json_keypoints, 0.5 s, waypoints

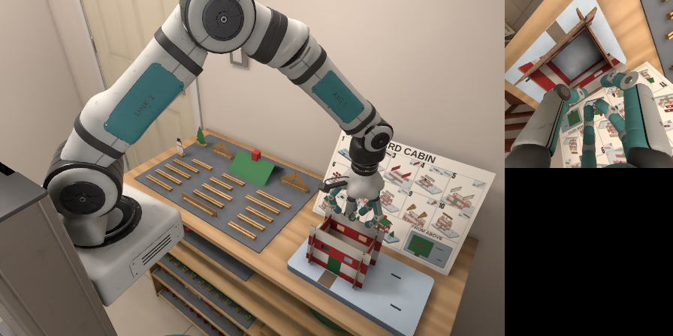R 509 -375 973, 7 -2 -100, 99 -10 8, 20, tips 0 -17 146, 41 -13 147, 11 15 146, -11 15 147, -41 -13 147. Base. Camera -161 -499 1577, 67 45 -59, 55 -84 -1
{"arm": {"points": [500.2, -373.2, 1092.6, 489.5, -373.5, 971.5, 528.9, -377.4, 974.5], "thumb": [0.0, -16.5, 146.4], "index": [40.7, -13.3, 146.6], "middle": [11.1, 15.3, 146.4], "ring": [-10.6, 14.7, 146.6], "little": [-40.7, -13.3, 146.6]}, "base": [0.0, 0.0, 0.000]}

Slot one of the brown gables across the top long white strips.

{"arm": {"points": [551.7, -300.1, 1122.7, 538.7, -300.2, 1001.8, 578.0, -303.7, 1004.0], "thumb": [0.0, -16.9, 146.6], "index": [40.4, -13.3, 146.5], "middle": [11.0, 15.3, 146.4], "ring": [-10.5, 14.6, 146.6], "little": [-40.4, -13.3, 146.5]}, "base": [-0.2, 0.0, 0.000]}
